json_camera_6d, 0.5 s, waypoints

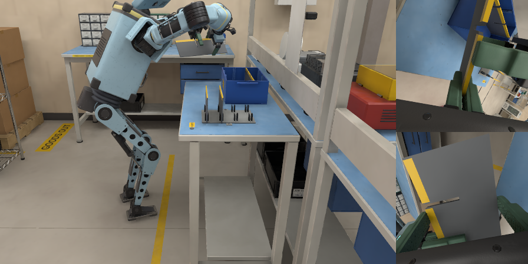R 73 -490 1817, -27 40 88, 28 90 -32, 107. L 16 -493 1812, 29 90 -32, 27 -40 -88, 3. Base. Camera 1348, 1 -92 -40
{"right": {"position": [0.073, -0.490, 1.817], "rotation": [0.921, -0.157, 0.355, 0.279, 0.904, -0.323], "gripper": 0.107}, "left": {"position": [0.016, -0.493, 1.812], "rotation": [0.918, -0.168, 0.359, 0.271, -0.396, -0.878], "gripper": 0.003}, "base": [0.000, 0.000, 0.000]}

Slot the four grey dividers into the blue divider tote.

{"right": {"position": [0.080, -0.502, 1.792], "rotation": [0.921, -0.157, 0.355, 0.279, 0.904, -0.324], "gripper": 0.110}, "left": {"position": [0.016, -0.493, 1.812], "rotation": [0.920, -0.159, 0.359, 0.276, -0.390, -0.879], "gripper": 0.002}, "base": [0.000, 0.000, 0.000]}
